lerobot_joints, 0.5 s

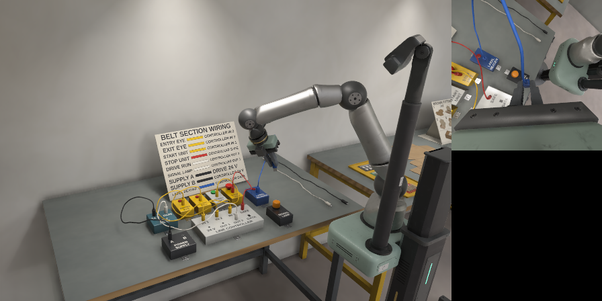R joints -53 25 4 88 -15 96 115, 326 335 261, -6 -52 -85, -81 -47 35, 13. Torso joints 514. Base. Camera -738 1179 882, 79 -47 -39, -50 -87 3
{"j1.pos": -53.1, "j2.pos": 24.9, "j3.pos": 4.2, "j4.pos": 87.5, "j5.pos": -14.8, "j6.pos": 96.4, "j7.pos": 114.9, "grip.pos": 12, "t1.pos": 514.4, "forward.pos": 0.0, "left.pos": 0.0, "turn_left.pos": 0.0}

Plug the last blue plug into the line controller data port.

{"j1.pos": -65.7, "j2.pos": 40.0, "j3.pos": -0.1, "j4.pos": 75.2, "j5.pos": -24.3, "j6.pos": 94.7, "j7.pos": 142.2, "grip.pos": 0, "t1.pos": 514.4, "forward.pos": 0.0, "left.pos": 0.2, "turn_left.pos": 0.0}
